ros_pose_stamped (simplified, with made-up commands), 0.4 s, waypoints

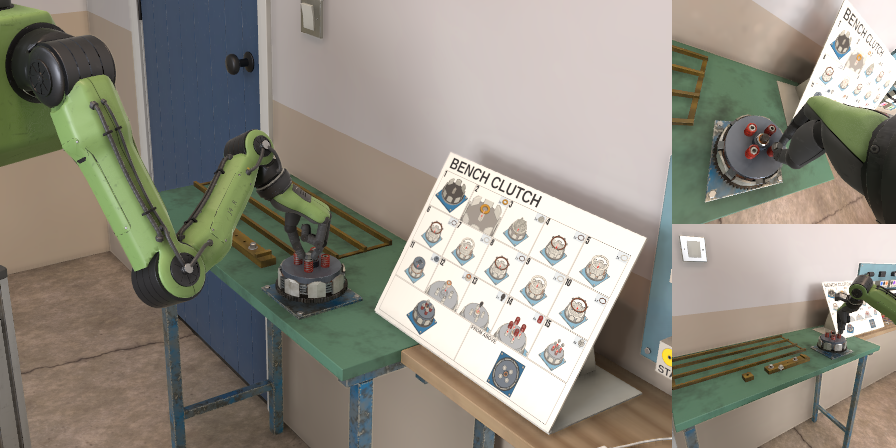R 419 -333 103, -2 1 -100, 65 -76 -2, 1, tips 16 35 124, 16 59 125, 7 44 66, -10 42 59. Base. Camera -763 -1397 844, 70 59 -40, 65 -76 1
pose: {position: {x: 0.4188, y: -0.3328, z: 0.1026}, orientation: {x: -0.938, y: -0.346, z: 0.005, w: 0.008}}
gripper: {position: 0.0013}
thumb: {thumb_x: 0.0165, thumb_y: 0.0351, thumb_z: 0.1239}
index: {index_x: 0.0157, index_y: 0.0586, index_z: 0.1252}
middle: {middle_x: 0.0068, middle_y: 0.0443, middle_z: 0.0658}
ring: {ring_x: -0.0100, ring_y: 0.0418, ring_z: 0.0588}
base: {forward: 0.0000, left: 0.0000, turn_left: 0.000}

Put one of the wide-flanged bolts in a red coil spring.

pose: {position: {x: 0.4197, y: -0.3338, z: 0.1026}, orientation: {x: -0.934, y: -0.359, z: 0.002, w: 0.000}}
gripper: {position: 0.0034}
thumb: {thumb_x: 0.0159, thumb_y: 0.0330, thumb_z: 0.1240}
index: {index_x: 0.0150, index_y: 0.0607, index_z: 0.1252}
middle: {middle_x: 0.0068, middle_y: 0.0442, middle_z: 0.0656}
ring: {ring_x: -0.0100, ring_y: 0.0417, ring_z: 0.0589}
